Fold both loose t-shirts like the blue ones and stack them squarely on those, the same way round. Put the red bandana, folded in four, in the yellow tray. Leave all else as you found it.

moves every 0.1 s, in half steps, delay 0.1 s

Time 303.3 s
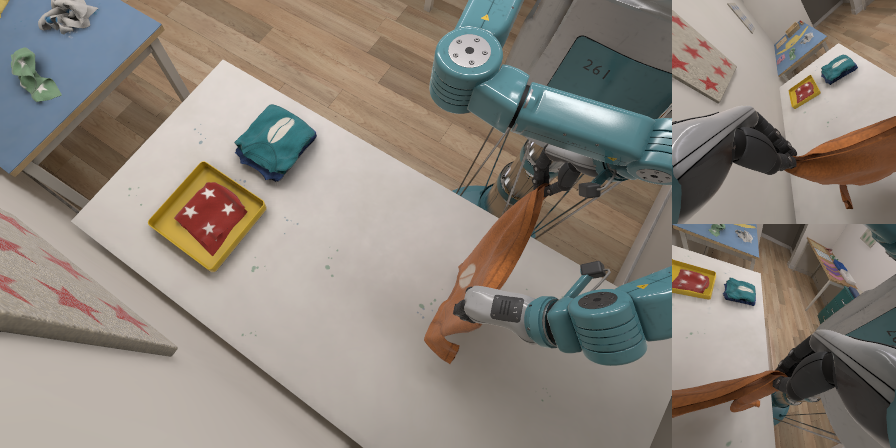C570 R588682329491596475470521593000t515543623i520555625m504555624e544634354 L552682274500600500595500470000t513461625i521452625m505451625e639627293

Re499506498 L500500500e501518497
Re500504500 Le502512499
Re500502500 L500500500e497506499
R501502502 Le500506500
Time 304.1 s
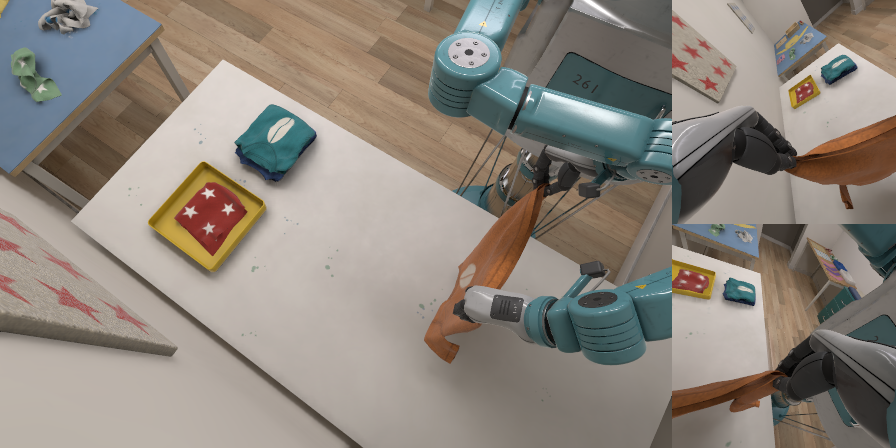C570 R588682329491597475470521593000t515543623i520555625m504555624e544635353 L552682274500600500595500470000t513461625i521452625m505451625e639630293

hold
hold
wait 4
R502500499 L502500499
R505500497500498500500 L507500496 B500499497
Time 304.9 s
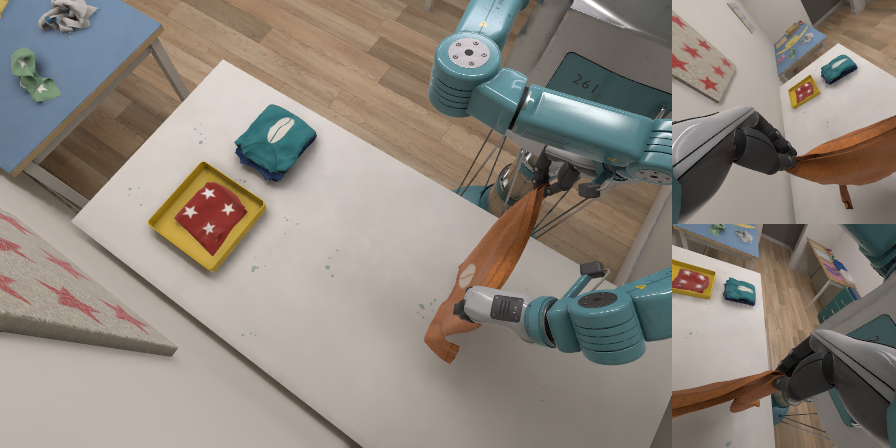C570 R588682329491597475470521593000t515543623i520555625m504555624e544635353 L552682274500600500595500470000t513461625i521452625m505451625e639630293

R509500496500496500500 L516500492500498500500 B501498493
R513500494500494500500 L523500487500496500500 B501498489
R518500491499494498500 L529500483500494500500 B501498486
R524500489500494500500 L537500480500492500500 B502497483
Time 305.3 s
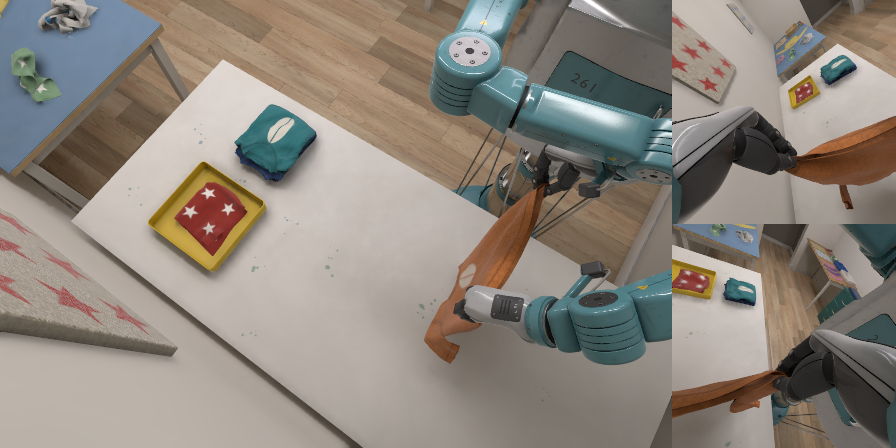C570 R588682329492597475469521593000t515543623i520555625m504555624e545635355 L552682274500600500595500469000t513461625i521452625m505451625e641629289

R528500488500492500500e525494487 L541500479500492500500 B502496481
R527500486500492500500e528490487 L543500477500492500500e525490487 B502496480
R526502488500492500500 L542500476500492500500e547492480 B502496480
R527502489500492500500 L544502479500492500500 B502496480
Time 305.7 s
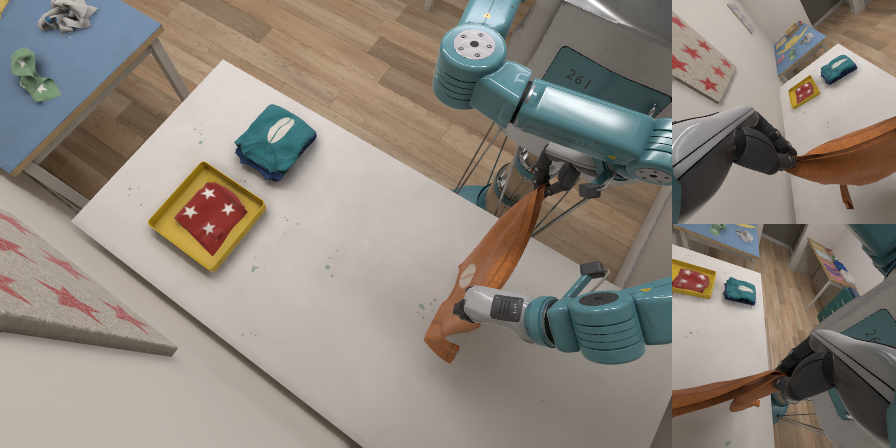C570 R588683329492597475470521593000t515543623i520555625m504555624e546634357 L552683274500600500595499469000t513461625i521452625m505451625e642627285

R526496487499492498500 L538496477501492502500 B502497482
R521502491500494500500 L533502484502494499500 B502498485
R515500493500496500500 L525500487500496500500 B501498489
R509500495500496500500 L516500491500498500500 B501498492
